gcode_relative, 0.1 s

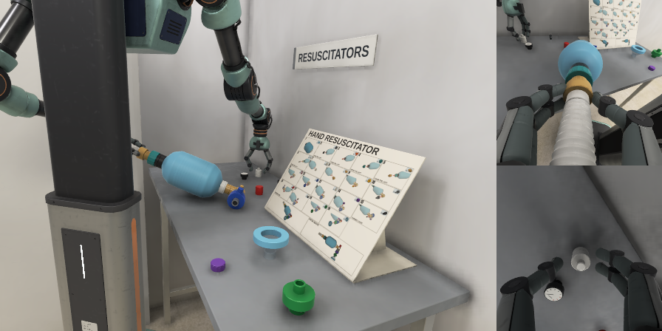R 573 -285 36, 0 1 -100, 0 -100 -1, 45, tips 0 -32 145, 12 31 147, -12 31 147. L 211 74 152, 10 -88 -46, -98 -17 11, 32, tips 0 24 144, 12 -25 146, -12 -24 146. Base. Camera -732 -514 396, 95 20 -25, 22 -98 4

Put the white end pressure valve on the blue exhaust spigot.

T1 G91 G1 X-0.4 Y-0.3 Z-2.0 A0.0 B0.0 C0.0 S45.3
T2 G91 G1 X0.0 Y0.0 Z0.0 A0.0 B0.0 C0.0 S16.9
